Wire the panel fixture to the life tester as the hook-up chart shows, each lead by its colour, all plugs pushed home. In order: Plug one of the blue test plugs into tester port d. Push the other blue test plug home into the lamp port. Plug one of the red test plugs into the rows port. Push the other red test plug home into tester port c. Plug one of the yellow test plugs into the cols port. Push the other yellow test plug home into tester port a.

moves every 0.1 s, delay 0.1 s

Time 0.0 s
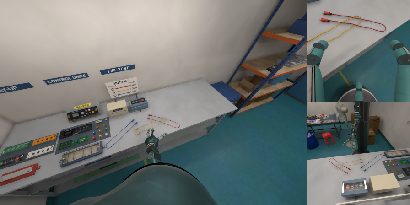C548 R508711343533570564577520439148t500416653i573542653m427542653e503654233

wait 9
R499499500
R496497498498497499500t500506500i495497500m505497500
R492494495495494498500t500512500i490494500m510494500
R484487492492491498500t500511500i490494500m510494500
R475481489490489497500t500509500i491495500m509495500
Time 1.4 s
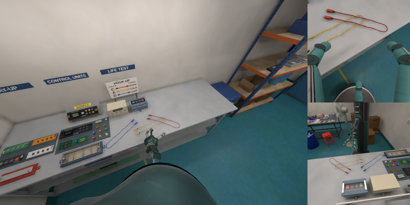C548 R504708342529573562582514444130t500426653i564537653m436537653e503654232

R465478488490488497500t500506500i491495500m509495500
R458478488491488498500t500505500i491495500m509495500
R455478488493489498500t500505500i491495500m509495500
R454478488494490499500t500507500i491495500m509495500
R453478488494490499500t500508500i491495500m509495500
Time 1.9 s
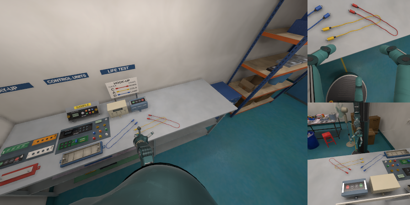C548 R479695334520581555593502462102t500437653i550529653m450529653e507654233

R453479488494491499500t500508500i490494500m510494500
R454479487495492499500t500508500i490494500m510494500
R454479487495492499500t500508499i490494495m510494495
R454479486495492499500t500508500i490494490m510494490
R454479486496492499500t500508500i490494486m510494486
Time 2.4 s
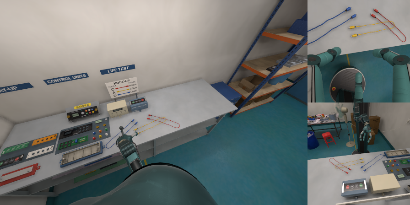C548 R457685328515585551597497475072t500448652i535520648m465520648e503655244

R455478485496493499500t500511495i490494488m510494488
R455478485496493499500t500512491i490494493m510494493
R455478485497493499500t500511488i491495497m509495497
R455479484497494499500t500512488i495497499m505497499
R455478484497494499500t500510492i495497499m505497499
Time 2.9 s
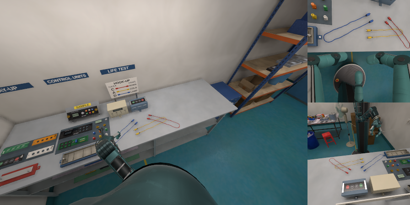C548 R433674320511587547599494488039t500466640i521512637m479512637e490653255

R455477483497494498500t500508496i495497500m505497500
R456477483497494498500t500506499
R456478483497494499500t500505500
R458479483497495499500t500504500
R461479484497495499500t500502500
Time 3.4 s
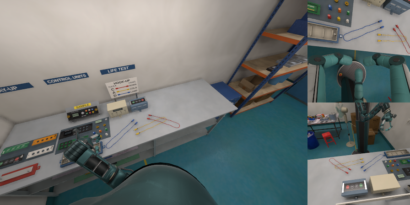C548 R409662311509589544600490499025t500477636i517510637m483510637e470646261

R467482486498496499500t500504498i495497497m505497497
R476487490498497499500t500502500i501500500m499500500
R487493494t500502499i498499498m502499498
Rt500501501i502501501m498501501
hold
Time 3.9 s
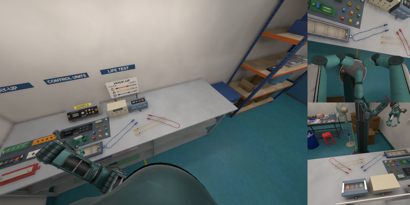C548 R398656307509590542599489503020t500480636i515509635m485509635e460641263

Rt500501501i502501501m498501501
hold
hold
B503500497
B513500486
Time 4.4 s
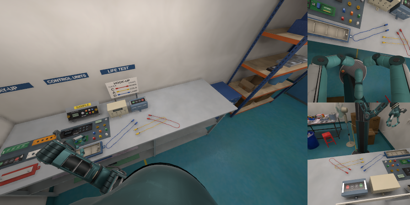C548 R399656307509590542599489503022t500481637i517510636m483510636e460641263

B527499471
R502501505 B540498457
B551498447
R503501508 B558497440
B562496435
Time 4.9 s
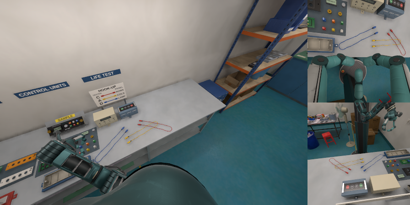C548 R399656307509590542599489503022t500481637i517510636m483510636e459641258

B562496434
B558497440
B550497448
B540498458
B528499471
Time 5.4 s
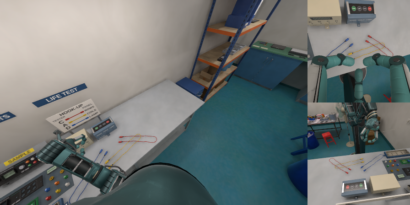C548 R398656306509591541599489503022t500481637i517510636m483510636e459641259

R498499495 B514499487
hold
hold
hold
hold
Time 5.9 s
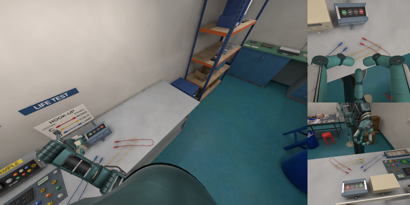C548 R399656307509590542599489503022t500481637i517510636m483510636e460641264

hold
hold
hold
hold
hold
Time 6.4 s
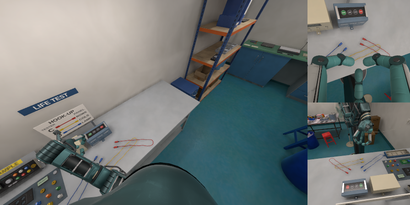C548 R398656307509590542599489503022t500481637i517510636m483510636e460641263

R500501500
R500505501e500505500
R501511501e500511500
R501515500e500516500
R500518500e500519500
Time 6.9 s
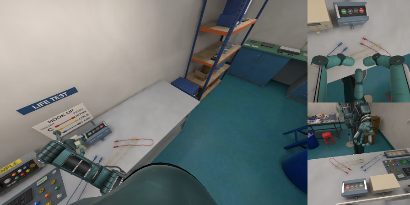C548 R398656307509590542599489503022t500481637i517510636m483510636e460641262

R499523499e501521500
R500526500e502522499
R501524500e502522499
R501521501e500521500
R500520500e499521500
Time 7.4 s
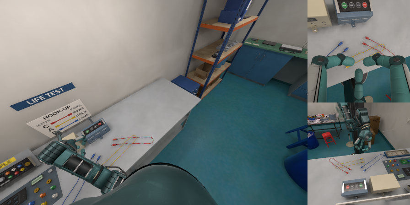C548 R399658307509590542599489503022t500481637i517510636m483510636e461642262

R500521500e499521500
R499521500e500521500
R500520500e500521500
R500520500e500521500
R500520500e500521500
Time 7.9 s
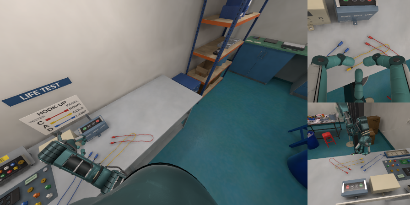C548 R398658307509590542599489503022t500481637i517510636m483510636e461642262

R500521500e500521500
R500521500e500521500
R500522500e500521500
R500520500e500521500
R501520500e500521500
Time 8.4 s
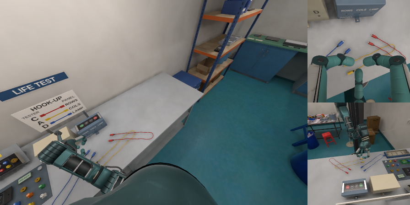C548 R398658307509590542599489503022t500481637i517510636m483510636e461641262

R500520500e500521500
R500521500e500521500
R500520500e500521500
R500521500e500521500
R500521500e500521500
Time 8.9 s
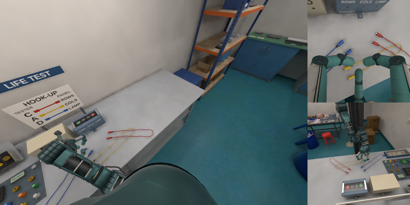C548 R398658307509590542599489503022t500481637i517510636m483510636e461640262

R500521500e500521500
R500520500e500521500
R500519500e499521500
R500516500e498520501
R500512500e498516501
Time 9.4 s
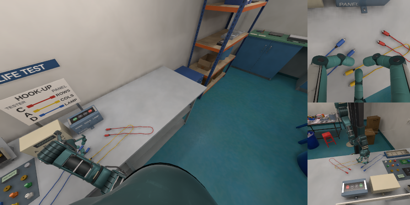C548 R398657307509590542599489503022t500481637i517510636m483510636e460641263

R501507500e499509500
hold
R500501500
hold
hold
R492505498499498500500
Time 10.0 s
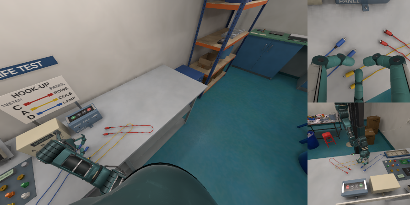C548 R398656307509590542599489503022t500481637i517510636m483510636e460641263

R483509497499496499500
R473513496499494497500
R467515494499493496500
R471514495500494495500
R479511496501495494500
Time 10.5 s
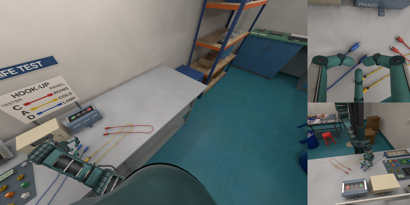C548 R384663305511590542597481514022t500481637i517510636m483510636e453636263

R488508498501496495500
R495504500501498497500
R499501501501499499500
hold
hold
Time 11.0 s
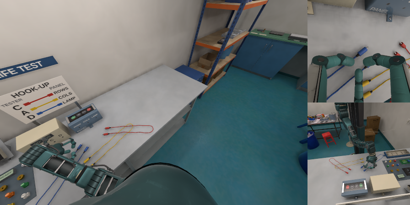C548 R382665305514589543596477516022t500481637i517510636m483510636e449633263

R501504505503500499500
R502508510505500498500
R502510510506499498500
R502510509506499499500
R501511507506500499500
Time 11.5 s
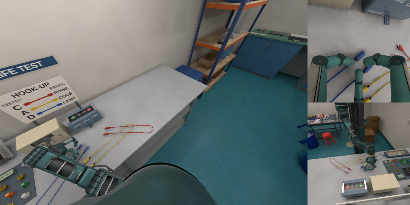C548 R383669309516584551595473515022t500481637i517510636m483510636e450634262

R501511505506500499500
R501509503
R501507502t500503500i498499500m502499500
R501504502t500505500i496498500m504498500
Rt500505500
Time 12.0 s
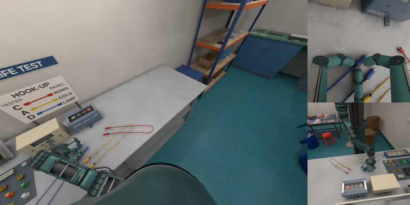C548 R383673311517582555595472513017t500484637i515508636m485508636e451636262

R500501500t500505500i496498500m504498500
Rt500504500i496498500m504498500
Rt500504500i496498500m504498500
Rt500500499i499500500m501500500
Rt500501498i498499498m503499498
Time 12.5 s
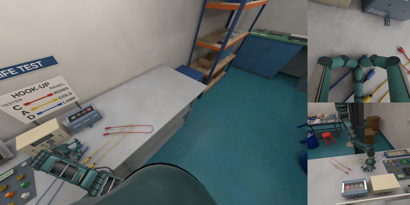C548 R383673311517582555595472514009t500488636i511506636m488507637e451636262

Rt500502497i497498497m504498496
hold
Rt500503499i497498499
Rm504498497
Rt500503498
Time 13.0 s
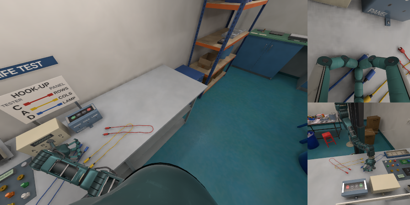C548 R383673311517582555595472513005t500488636i508505633m489506636e451636262

R500499500t500504497i500500501
R500497500m504497497
R500494500m504497497
R500491500m504497497
R499490500500497500500m503497498
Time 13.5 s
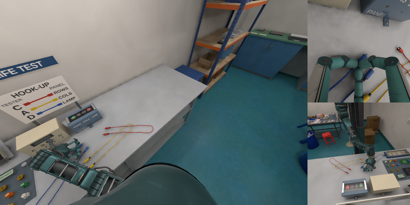C548 R383670311516582555595472514004t500490635i508505634m490506635e451635262

R498492500501491500500t500503499i498499499m504498498
R497494501501486500500
R494494501501483500500i498499499
R491493501501482501500m505497497
R490494501502482501500
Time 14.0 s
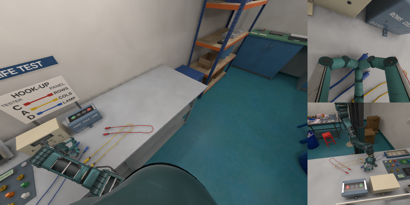C548 R379666311500581559588472539003t500490636i507504633m490506636e453637263

R489495501502482501500
R488494501502481501500
R487494501502481501500
R487494502503482501500
R488494501503482502500
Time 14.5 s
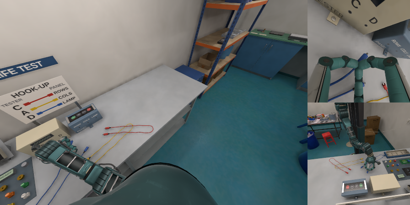C548 R372663312478578559570471565002t500490636i507504633m490506636e454637265

R488495501503482502500
R489496501504482501500
R490496502504482501500
R492498502504483501500
R494499502504486501500
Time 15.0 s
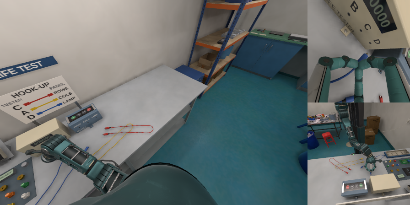C548 R367661313460573555549467581002t500490636i507504633m490506636e455636268

R496500501503489501500
R498500501502493501500
R499500501501496500500
hold
hold
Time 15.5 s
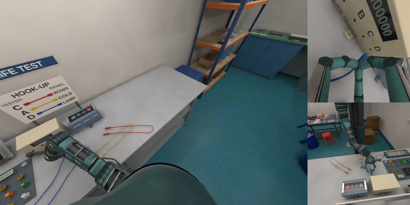C548 R365661313453571552540465585002t500490636i507504633m490506636e455636269

hold
R498502504500500501500
R495503507500499501500
R494503509
R495503508
R497504507501500500500
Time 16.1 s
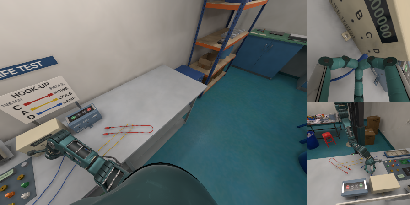C548 R363663316452571551539465585002t500490636i507504633m490506636e454634271

R498503505
R499502504
R499501504
R497501505
R495500505
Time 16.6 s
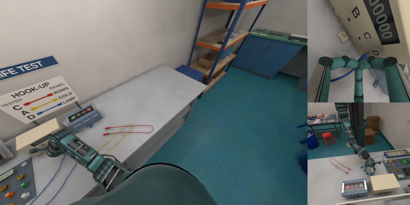C548 R362664318452571552539464585002t500490636i507504633m490506636e453633273

R494499506t500504498i498499500
R493499507m506497496
R493500509t500505497i497499500
R493501509i497498499m507496495
R494501508
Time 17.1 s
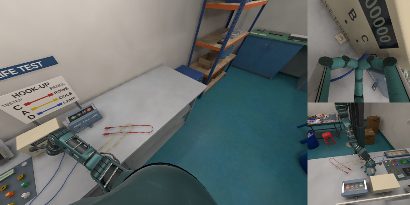C548 R360664321452571552539465585002t500490636i506503633m490506636e450631275

hold
hold
R497501504i498499500m506496496
R500501501t500504498i499500501m505497497
R501501500i500500501
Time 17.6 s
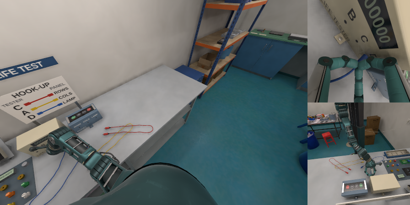C548 R360664321452570552539464585002t500490636i506503633m490506636e451631274

R502501499t500503499m504498498
Rt500500499i503502502m501499498
R502501499t500495500i507504503m497502500
R502501498t500491501i510506503m493504500
R502501498t500491501i510505503m493504501
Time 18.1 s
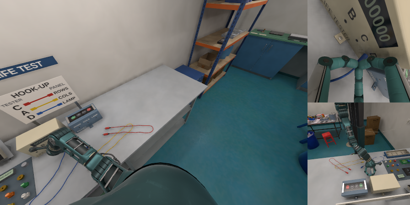C548 R361664320452571552539464585007t500487636i509505634m489506635e452632273

Rt500495500i508505502
hold
R500499500i501500500
hold
R501499499
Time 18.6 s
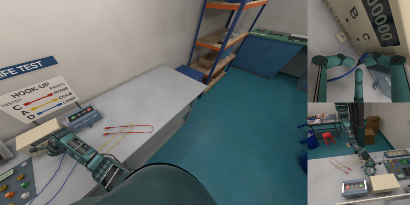C548 R361664319452571552539464585023t500480636i518510637m483510636e452632273

R503495497
R506490494
R508482491
R511478489499501500500
R514482488496505499500
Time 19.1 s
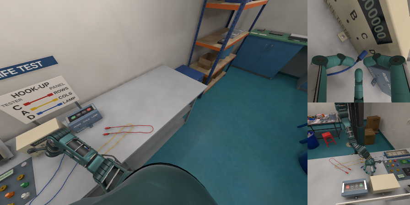C548 R364658316452570552539464585022t500480636i517510636m483510636e454634271

R518492488494510497500
R526501487492513496500
R533508485491515495500
R538512484491516495500
R539514484491517495500
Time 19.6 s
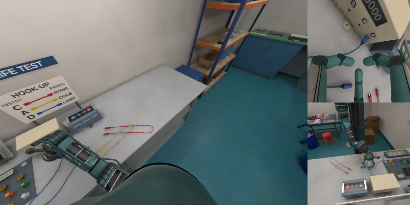C548 R380658308469581550557473578022t500480636i517510636m483510636e459639267

R539515486492517495500
R535514487493517495500
R526511490494515496500
R516507494495512497500
R507504497497509498500
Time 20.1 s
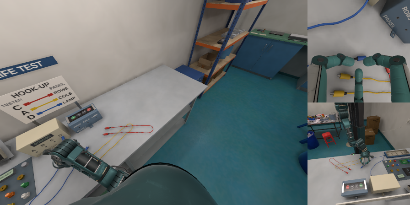C548 R396665302488588546575478563022t500480636i517510636m483510636e467645262

R502502499498506498500
R500501500
hold
hold
R497504505503499501500
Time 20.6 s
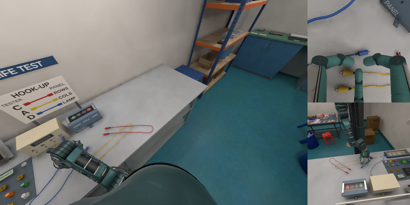C548 R397665301492589544578477559022t500480636i517510636m483510636e466644262

R494508509505498501500
R494510510507498501500
R495510509507498502500
R497511507506497502500
R498511505506497501500
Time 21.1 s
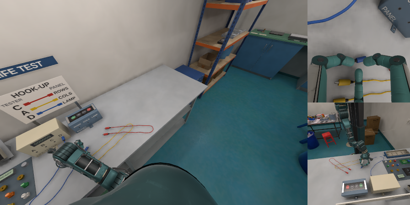C548 R394670306488584553576473559022t500480636i517510636m483510636e468646261

R499508504
R499506502t500503500i498499500m502499500
R500504501t500505500i496498500m504498500
R500503500i496498500
Rt500504500i496498500m504498500
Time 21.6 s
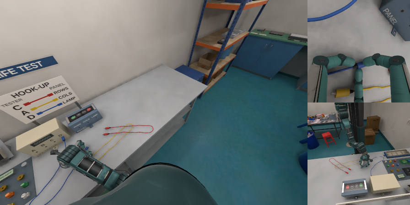C548 R394673307487582556575471559017t500484636i515509636m485508636e469647260

R500502500t500504500i496497500m504498500
Rt500504500i496498500m504498500
Rt500499500i499500500m501500500
Rt500501498i497498498m504498497
Rt500503498i495497497m506497496
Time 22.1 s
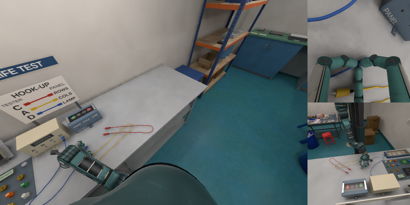C548 R394673307487582556575471559010t500487636i511507636m488507637e469647260

R500501500
Rt500504498
Ri497498499m506497497
Rm504498498
Rm505497497
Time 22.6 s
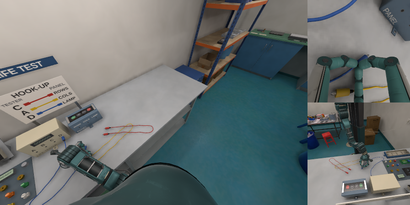C548 R394673307487582556575471559005t500488636i508504633m490506636e469647260

R500499500t500504497i498499499
R500495500t500505497i498499500m505497496
R500490500t500504498i500500501m504497497
R501487505500497501500i499500501
R504485514501492501500
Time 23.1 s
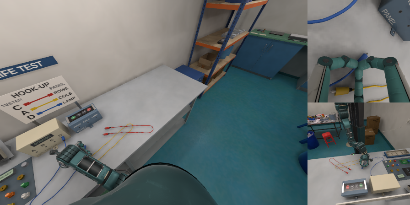C548 R394670308486582556574471561002t500489636i506503633m490506636e469646261

R508484527502488501500t500503498m505497497
R511484540502486501500
R514486548503486502500
R515490550504486502500
R516493550504486502500
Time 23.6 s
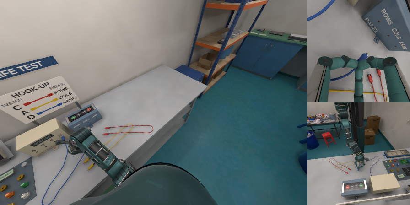C548 R399663326472579555560470574002t500489636i506503633m491505636e471644272

R516496551505486502500
R513499546505487503500
R509501536505489503500
R504502523504491502500
R500502513503494501500
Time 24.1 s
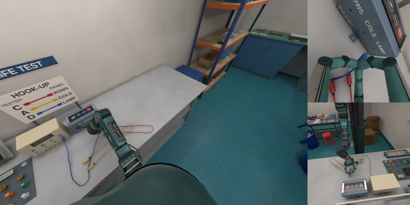C548 R405661349455572552542466584002t500489636i506503633m491505636e474639284

R499502506501496501500
hold
hold
hold
hold
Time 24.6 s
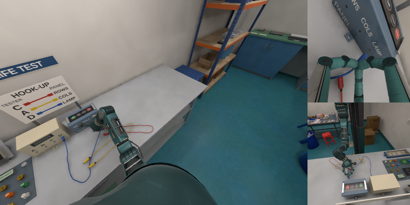C548 R405662351452571551540465585002t500489636i506503633m491505636e474639286

R498501502501500500500
R495502505501500501500
R495502507501500501500
R496502507
R497503505
